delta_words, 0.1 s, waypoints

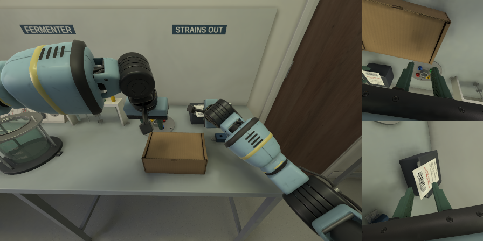R 114 352 538, -3 55 84, -2 -84 55, 38. L -92 286 366, 1 92 38, -100 0 3, 36. Base. Head 0 36. Camera 1276, 0 59 81, 100 0 0

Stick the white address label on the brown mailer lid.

R down 10 away 15 tipaway 0 close 4 L right 0 cw 1 B500500500
